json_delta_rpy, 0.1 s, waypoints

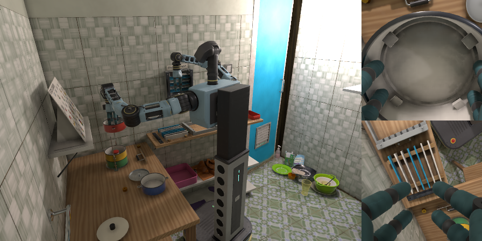R 404 -19 450, 0 0 -100, -80 60 0, 22, tips 19 -19 131, 19 19 131, -19 19 131, -19 -19 131. L 481 468 310, 4 -3 -100, -87 49 -5, 96, tips 20 64 132, 19 -49 133, -19 -48 133, -19 62 130. Base. Camera -806 987 817, 71 -60 -37, -66 -75 -5

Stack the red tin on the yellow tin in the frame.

{"right": {"position": {"x": 0.2, "y": 0.4, "z": 0.0}, "rotation": {"roll": 0.1, "pitch": 0.0, "yaw": -0.2}, "grip": 0.21, "thumb": {"thumb_x": 0.0, "thumb_y": -0.8, "thumb_z": 0.1}, "index": {"index_x": 0.0, "index_y": 0.0, "index_z": 0.1}, "middle": {"middle_x": 0.0, "middle_y": -0.6, "middle_z": 0.0}, "ring": {"ring_x": 0.0, "ring_y": -0.4, "ring_z": 0.0}}, "left": {"position": {"x": 16.4, "y": 18.8, "z": -25.0}, "rotation": {"roll": 0.8, "pitch": -0.4, "yaw": -0.6}, "grip": 1.00, "thumb": {"thumb_x": 1.7, "thumb_y": 25.8, "thumb_z": -15.7}, "index": {"index_x": 0.0, "index_y": -21.5, "index_z": -6.2}, "middle": {"middle_x": 0.0, "middle_y": -22.2, "middle_z": -6.1}, "ring": {"ring_x": 0.0, "ring_y": 7.6, "ring_z": -2.9}}}
